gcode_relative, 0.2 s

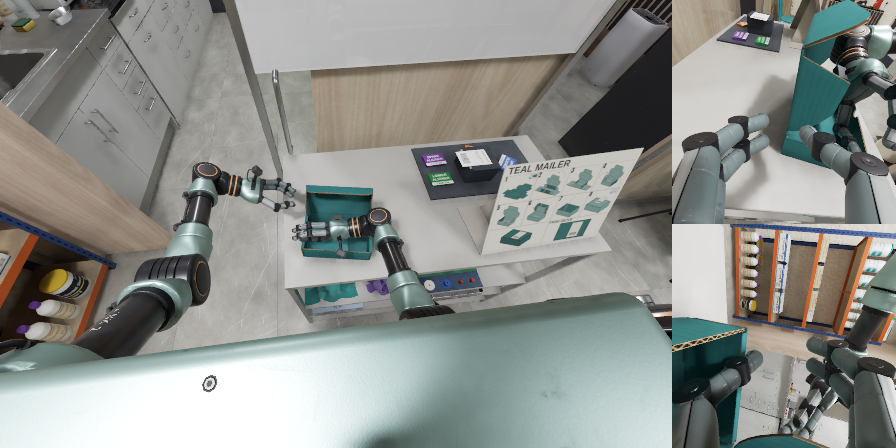R 455 57 105, 5 98 -20, -18 21 96, 42, tips 0 -29 144, 12 30 146, -12 30 146. L 578 80 134, -4 -89 -46, -99 -2 12, 29, tips 0 24 145, 12 -23 146, -12 -22 146. Base. Head -7 60. Camera 117 -8 754, 49 -6 -87, -12 -99 0

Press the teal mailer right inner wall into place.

T1 G91 G1 X0.0 Y-0.2 Z2.5 A0.0 B0.0 C-0.6 S67.8
T2 G91 G1 X0.1 Y8.4 Z-0.1 A0.0 B0.0 C0.0 S31.1
T2 M100 (thumb) 0.0 1.3 0.0
T2 M100 (index) 0.0 -2.1 -0.2
T2 M100 (middle) 0.0 -1.8 0.0
